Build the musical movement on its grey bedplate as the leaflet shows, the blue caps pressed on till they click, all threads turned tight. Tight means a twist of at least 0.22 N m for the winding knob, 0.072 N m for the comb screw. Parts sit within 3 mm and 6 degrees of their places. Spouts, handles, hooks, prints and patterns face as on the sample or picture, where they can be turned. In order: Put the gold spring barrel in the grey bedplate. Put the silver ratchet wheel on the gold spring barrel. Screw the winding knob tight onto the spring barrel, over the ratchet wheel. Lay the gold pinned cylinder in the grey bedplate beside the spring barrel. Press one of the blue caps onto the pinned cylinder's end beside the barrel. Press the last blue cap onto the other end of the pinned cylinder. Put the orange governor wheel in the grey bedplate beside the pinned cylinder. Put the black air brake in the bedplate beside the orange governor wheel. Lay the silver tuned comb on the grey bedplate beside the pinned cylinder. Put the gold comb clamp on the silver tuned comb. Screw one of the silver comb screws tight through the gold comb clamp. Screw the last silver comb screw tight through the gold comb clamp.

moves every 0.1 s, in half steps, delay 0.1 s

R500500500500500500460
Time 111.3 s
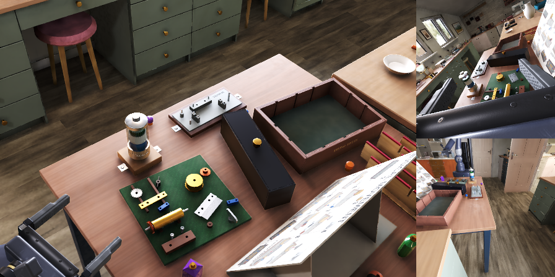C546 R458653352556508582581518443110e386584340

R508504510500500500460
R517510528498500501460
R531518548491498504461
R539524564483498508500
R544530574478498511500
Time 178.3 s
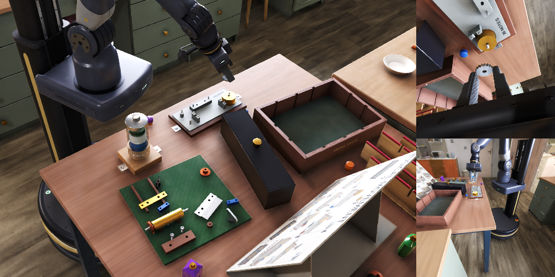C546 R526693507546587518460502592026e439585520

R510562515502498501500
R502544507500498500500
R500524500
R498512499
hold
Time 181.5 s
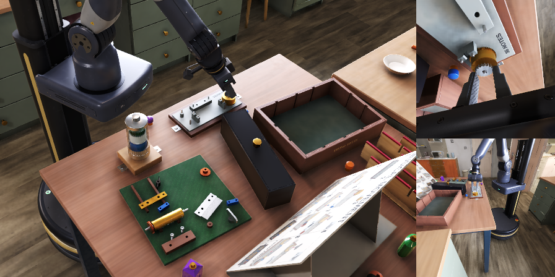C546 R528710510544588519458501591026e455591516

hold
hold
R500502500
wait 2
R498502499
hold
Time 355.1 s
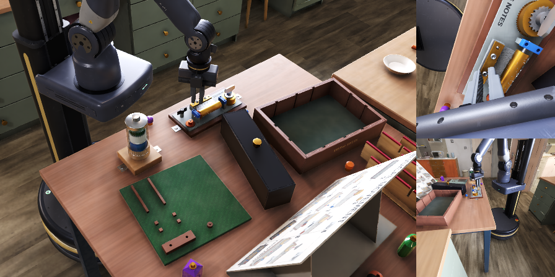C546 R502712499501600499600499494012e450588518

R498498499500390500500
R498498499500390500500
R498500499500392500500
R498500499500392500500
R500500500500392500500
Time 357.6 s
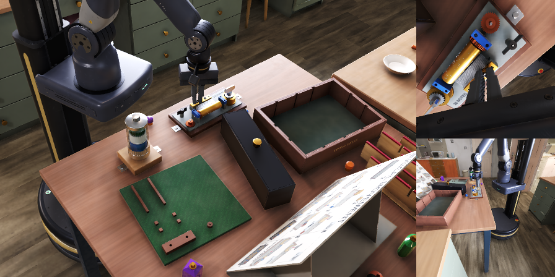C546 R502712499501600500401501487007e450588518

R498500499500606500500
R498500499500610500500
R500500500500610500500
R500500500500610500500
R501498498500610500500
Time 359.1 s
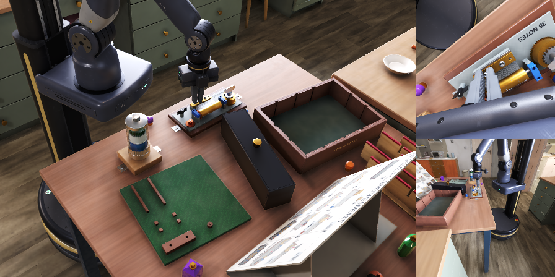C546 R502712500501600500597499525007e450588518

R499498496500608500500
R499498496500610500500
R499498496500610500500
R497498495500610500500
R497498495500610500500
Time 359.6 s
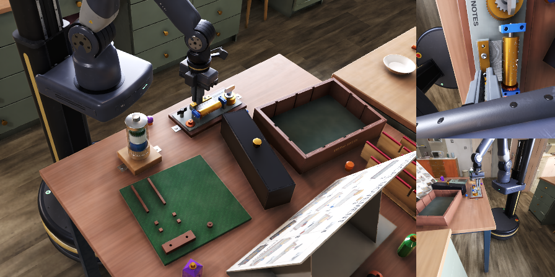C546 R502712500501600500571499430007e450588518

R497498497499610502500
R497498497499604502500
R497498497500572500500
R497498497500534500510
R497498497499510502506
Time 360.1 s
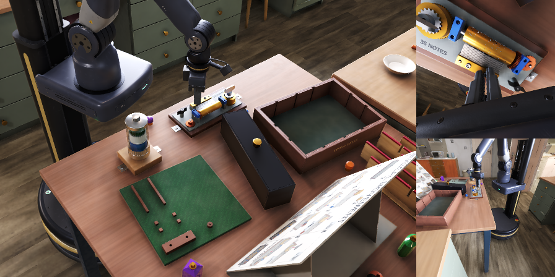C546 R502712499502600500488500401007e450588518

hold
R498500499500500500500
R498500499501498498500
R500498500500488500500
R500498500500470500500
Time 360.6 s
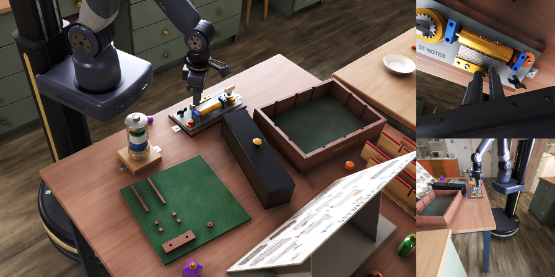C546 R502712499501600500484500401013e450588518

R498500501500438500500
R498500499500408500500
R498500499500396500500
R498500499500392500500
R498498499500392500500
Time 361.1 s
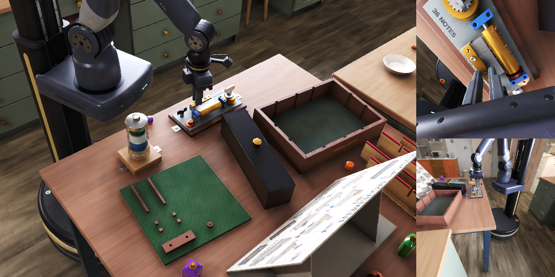C546 R502712499501600499546499411013e450588518

R500498500500392500500
R500500500500390500500
R498500499500390500500
R498498499500392500500
R498498499500392500500
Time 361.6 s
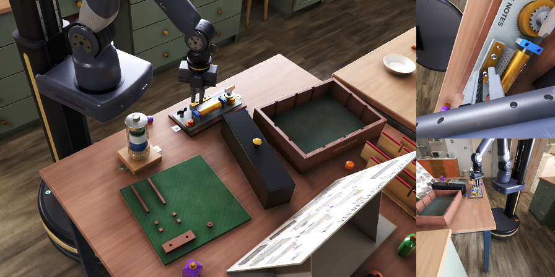C546 R502712499501600499600499494013e450588518

R500500500500392500500
R500500500500390500500
R498500499500390500500
R498498499500392500500
R498498499500392500500
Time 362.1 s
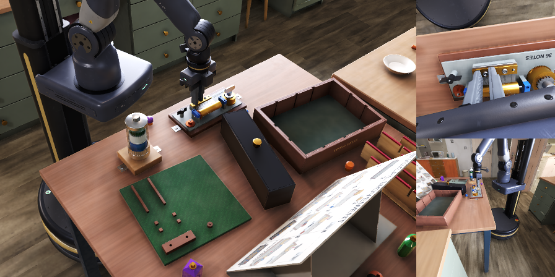C546 R502712499502600499557500582013e450588518

R501500498500392500500
R498500499500390500500
R498500499500392500500
R498498499500390500500
R500498500500392500500
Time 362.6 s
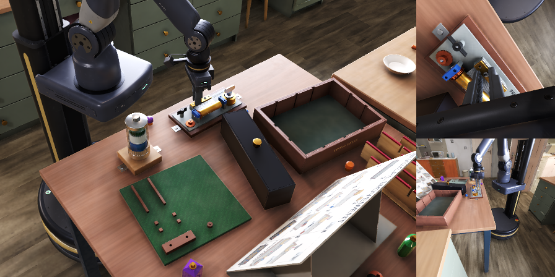C546 R502712499502600500459501591013e450588518

R500500500500392500500
R498500499500392500500
R498500499498390499500
R498498499498398499500
R498498499500438500500
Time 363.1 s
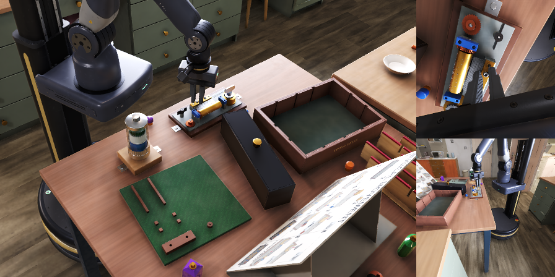C546 R502712499501600500401501513013e450588518

R498500499500478500500
hold
hold
R500498500500502500487
hold
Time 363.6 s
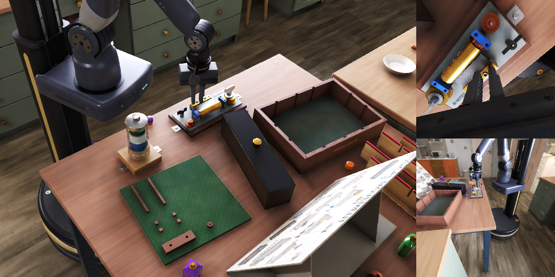C546 R502712499501600499401501484013e450588518

hold
hold
R499500498500508500500
R499500498500546500500
R501500498500586500500
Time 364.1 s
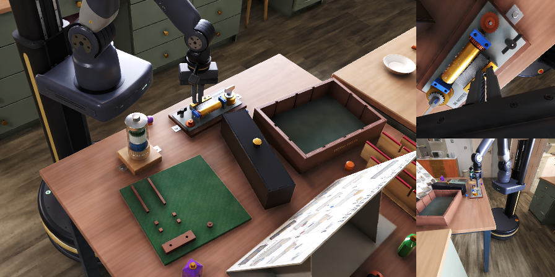C546 R502712499501600499401501487006e450588518

R501500498500606500500
R501500498500612500500
R501500498500612500500
R501500498500612500500
R501498498500612500500
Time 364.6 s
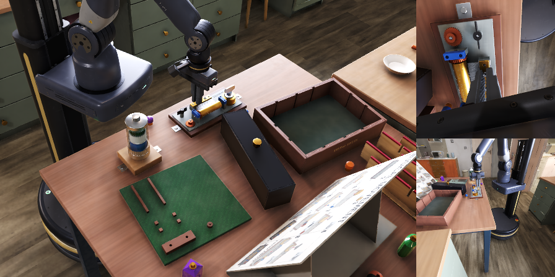C546 R502712500501600499430501572006e450588518

R499498498500610500500
R499498498501610498500
R499498498501612498500
R499498498500612500500
R499498498500612500500
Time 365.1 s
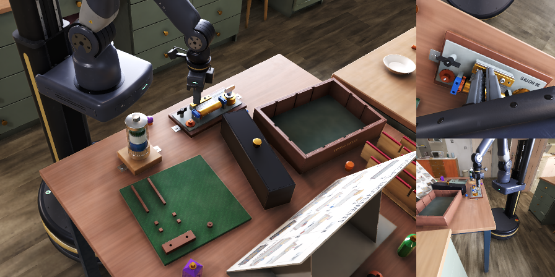C546 R502712500501600500526500596006e450588518

R499498498500612500500
R499498498500612500500
R499498498500610500500
R499498498500610500500
R499498498500612500500
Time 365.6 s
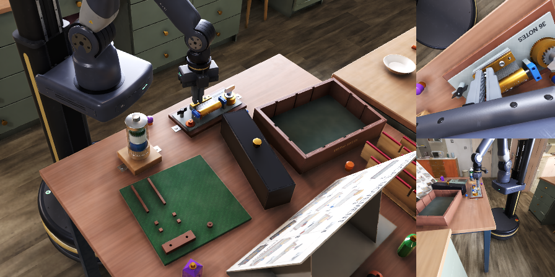C546 R502712500501600500596499527006e450588518

R499498498500610500500
R499498498500612500500
R499498498500610500500
R499498498500610500500
R499498498500610500500
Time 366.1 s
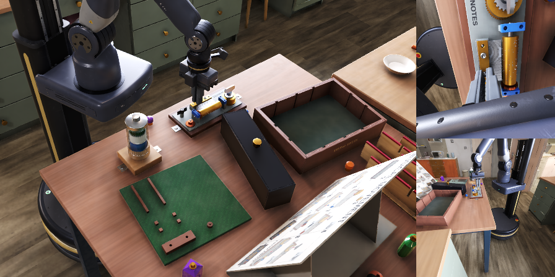C546 R502712499501600500571499430006e450588518

R499498498500610500500
R499498498500602500500
R499498498500570500500
R499498498500532500510
R499498498500510500507
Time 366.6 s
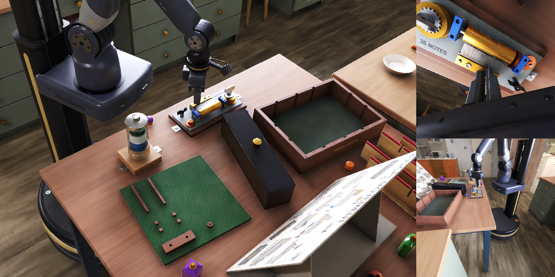C546 R502712500501600500488500401006e450588518

hold
hold
R498500499500498500500
R498500499500488500500
R498500499500470500500
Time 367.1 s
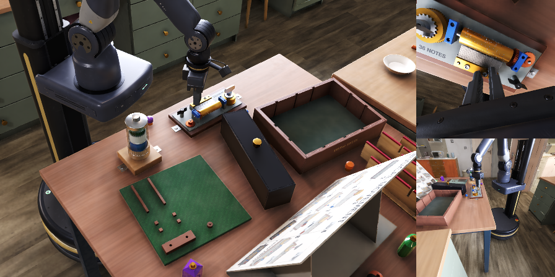C546 R502712499501600500485500401013e450588518

R498500499500438500500
R498500499500408500500
R500500500500394500500
R500498500500392500500
R498498499500390500500
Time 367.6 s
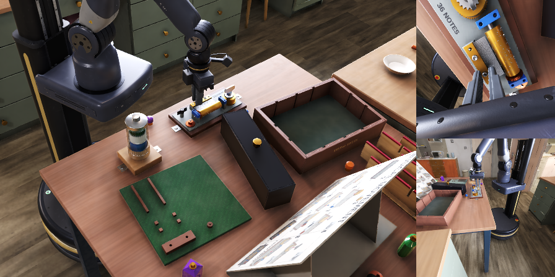C546 R502712499501600499555499416013e450588518

R498500499500392500500
R498500499500392500500
R500500500500390500500
R500498500500392500500
R498498499500390500500
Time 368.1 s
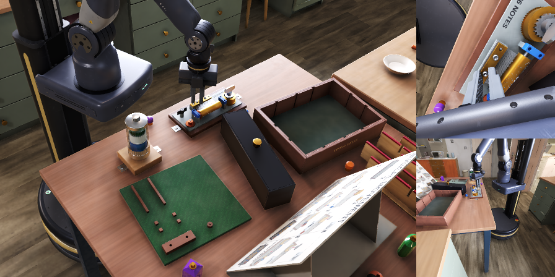C546 R502712499501600499600499504013e450588518

R498498499500392500500
R498500499500394500500
R500500500500392500500
R498500499500392500500
R498500499500390500500
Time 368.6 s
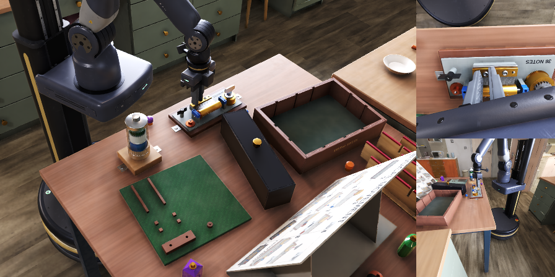C546 R502712499501600499549500587013e450588518

R498498499500390500500
R501498498500390500500
R501500498500392500500
R498500499500392500500
R498500499500392500500
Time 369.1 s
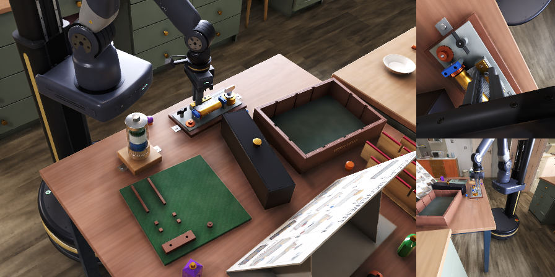C546 R502712499501600500451501587013e450588518

R498498499500390500500
R498498499500392500500
R498500499500392500500
R498500499500398500500
R500500500500438500500
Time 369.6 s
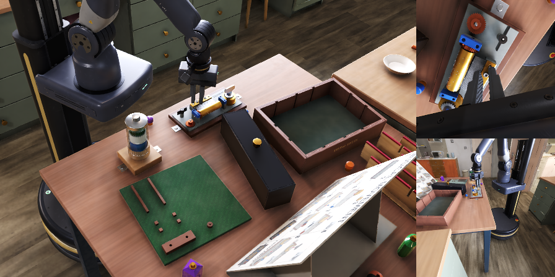C546 R502712499501600500400501503013e450588517

R500498500500478500500
hold
hold
R498500499501500498487
hold
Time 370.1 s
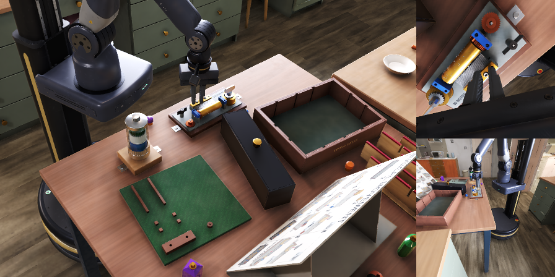C546 R502712499501600500401501484013e450588518

hold
hold
R498498499500508500500
R498498499500548500500
R498498499500588500500
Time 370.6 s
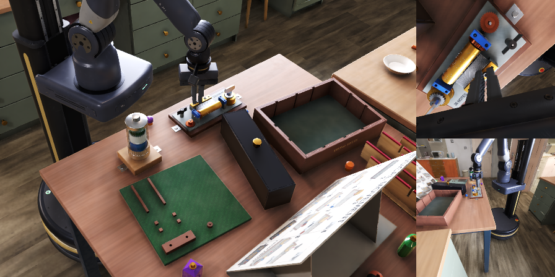C546 R502712499502600500400502492007e450588518

R498498499500604500500
R500498500499608502500
R500498500499610502500
R500498500500610500500
R501498498500608500500
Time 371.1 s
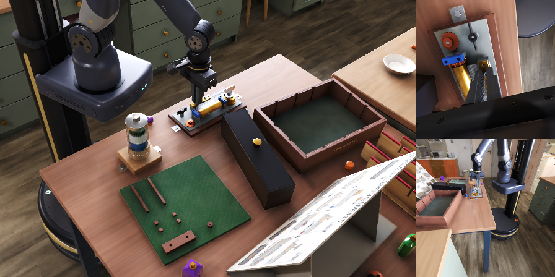C546 R502712499501600499439501579007e450588518

R501498498500610500500
R501498498501610498500
R501498498501612498500
R501498498500612500500
R501498498500610500500
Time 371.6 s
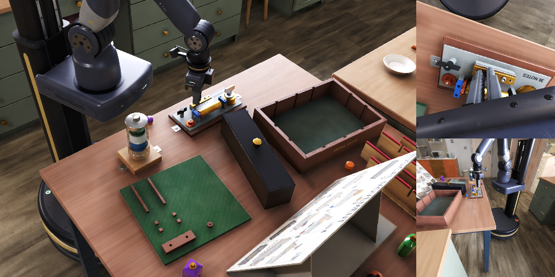C546 R502712500501600500537500593007e450588518

R501498498500610500500
R501498498500610500500
R501498498500610500500
R499498498500610500500
R499498498501610498500
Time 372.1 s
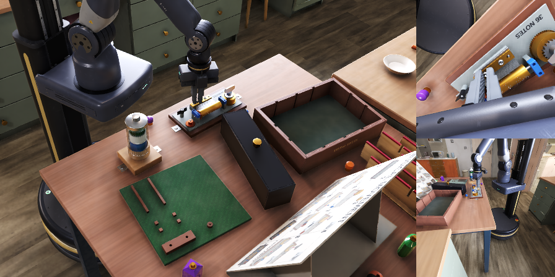C546 R502712500501600500599499516007e451588518

R499498498501614498500
R499498498500612500500
R499498498500610500500
R499498498500608500500
R499498498500612500500
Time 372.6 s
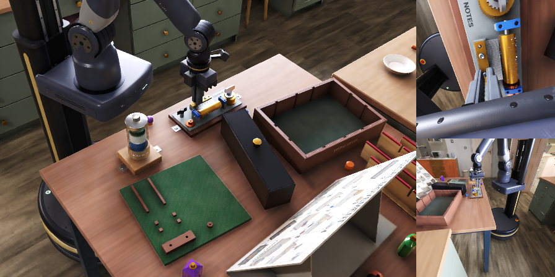C546 R502712500502600500564499423007e450588518

R499498498500610500500
R499498498499604502500
R499498498499570502500
R499498498500532500510
R499498498500512500505
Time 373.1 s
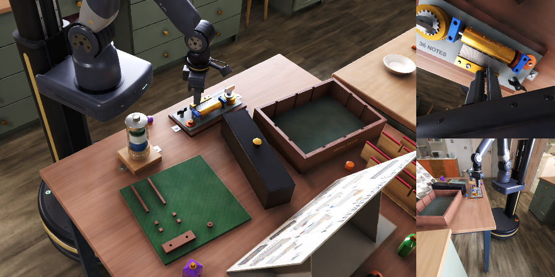C546 R502712499501600500486500401009e450588518

R498500499500502500500
R498500499500488500500
R498500499500470500500
R498500499500436500500
R498500499498406499500
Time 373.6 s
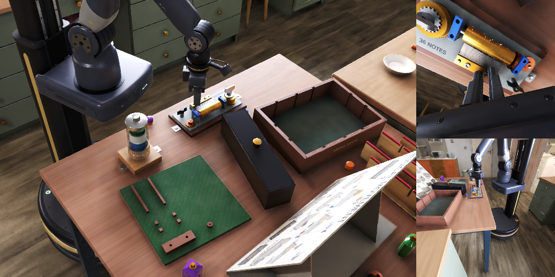C546 R502712499501600500500500400012e450588517

R498500499498392499500
R500498500500390500500
R500498500500390500500
R498500499500390500500
R498500499500390500500
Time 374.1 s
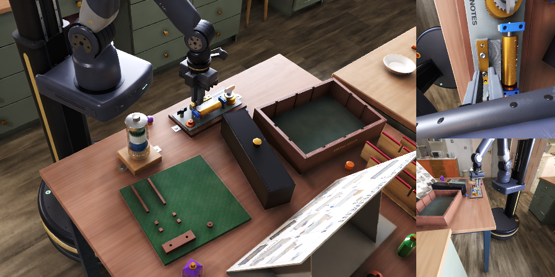C546 R502712499502600499585498447012e450588518

R498500499500392500500
R498500499500388500500
R501500496500390500500
R501500496500390500500
R501500498498390499500
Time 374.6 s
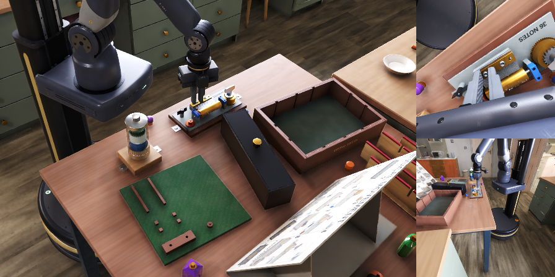C546 R502712499501600500589499545012e450588518

R498500499498388499500
R498500499500388500500
R498500499500390500500
R500500500500390500500
R500500500500390500500
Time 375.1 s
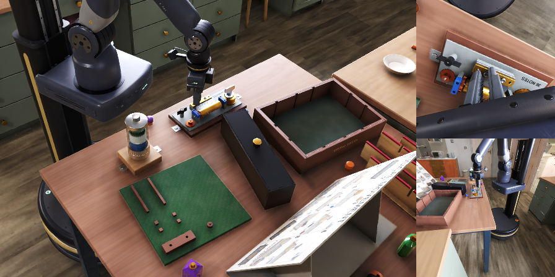C546 R502712499501600499505501600012e450588518

R498500499500390500500
R498500499500390500500
R498498499500390500500
R500498500500390500500
R500500500500390500500
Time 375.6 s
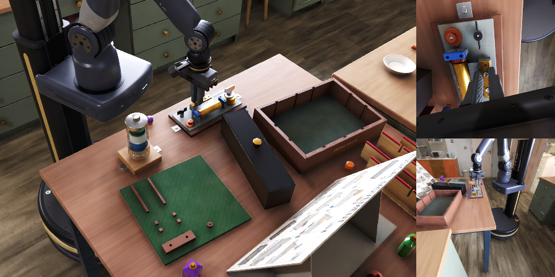C546 R502712499501600500417501555012e450588518

R498500499500392500500
R498498499500390500500
R499498496499390498500
R502500494499390498500
R499500498500390500500
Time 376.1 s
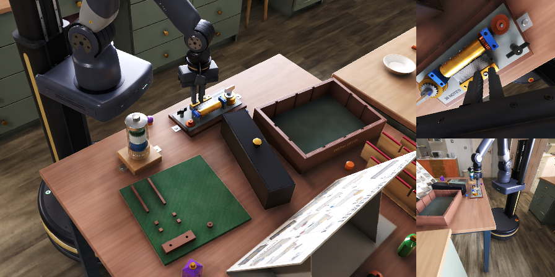C546 R502712499502600500410501456012e450588518

R500500500500398500500
R498500499500436500500
R498500499500476500500
hold
hold
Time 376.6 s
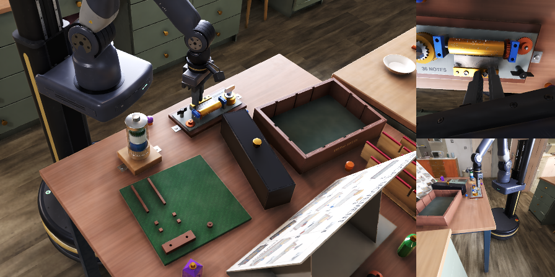C546 R502712499501600500450500413012e450588518

R498500499500500500488
hold
hold
hold
R499500498500524500500
R499500498500566500500
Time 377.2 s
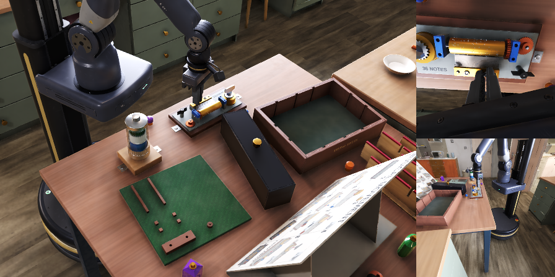C546 R502712499501600500451500413006e450588518

R499500498500596500500
R499500498500604500500
R498500499500606500500
R498500499500606500500
R498500499500608500500
